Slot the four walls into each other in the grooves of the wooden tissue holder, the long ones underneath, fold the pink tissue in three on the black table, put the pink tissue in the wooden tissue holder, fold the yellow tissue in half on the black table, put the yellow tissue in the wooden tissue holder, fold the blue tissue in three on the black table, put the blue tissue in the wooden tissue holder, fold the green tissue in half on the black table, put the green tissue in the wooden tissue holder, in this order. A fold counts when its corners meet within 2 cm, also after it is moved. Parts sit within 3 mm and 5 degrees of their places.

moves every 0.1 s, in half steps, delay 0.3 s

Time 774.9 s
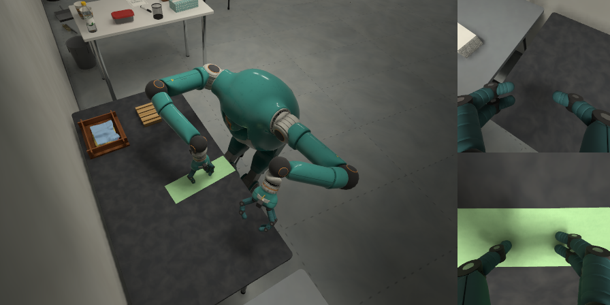C551 R476782439501600501581498558070t500455645i512542646m488542646e427698489 L526737359468582452417500555056t500537634i512464636m488464636e613717398

R508470502t500504500i500497500m500497500
R505448504497500503500t500510499i500490499m500490499
R508438507496500507500t500512499i500491499m500491499
R525434514492500514500t500502500i500498500m500498500e530438505
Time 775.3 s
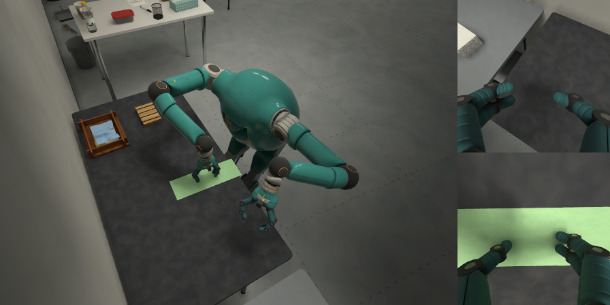C551 R481780439501600501587498550070t500456646i512544647m488543647e429696488 L526738359468582452417500555056t500537634i512464636m488464636e613717398

R539434522488500521500t500504500i500497500m500497500
R541444524487500523500t500514497i500488498m500488498
R532462520491502518500t500501500i500497500m500497500
R516480509495502509500
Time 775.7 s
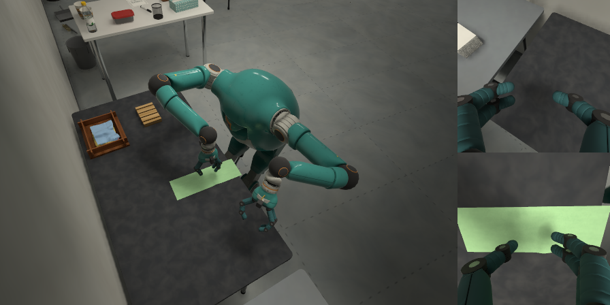C551 R484767441493600496586508550054t500465645i512536647m488536647e434684489 L526738359468582452417500555056t500537634i512464636m488464636e613718398

hold
hold
Rt500499500
B499500501
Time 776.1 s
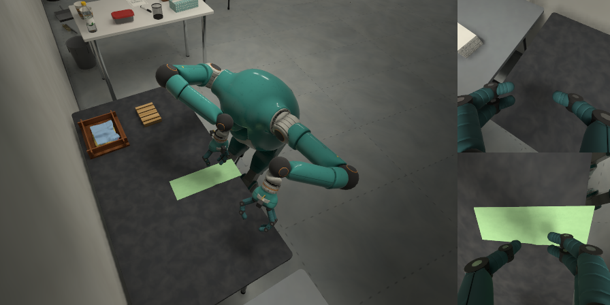C551 R489760444482598490585520548047t500468645i512532646m488532646e440677489 L526737359468582452417500555056t500537634i512464636m488464636e613718398

B496496507
B490489520
B482482534
B475475546
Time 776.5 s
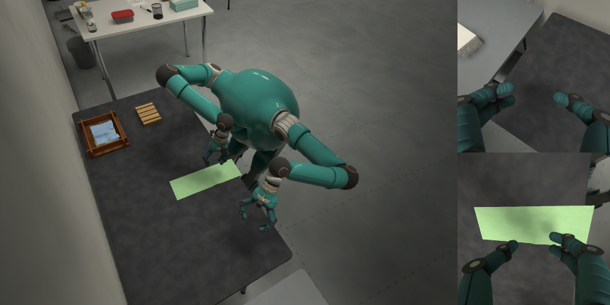C551 R489760444483598490585520548049t500466645i512533647m488532647e440678489 L526738359468582452416500555056t500537634i512464636m488464636e614718399

B471469555
B469466560
B468465562
B469466561
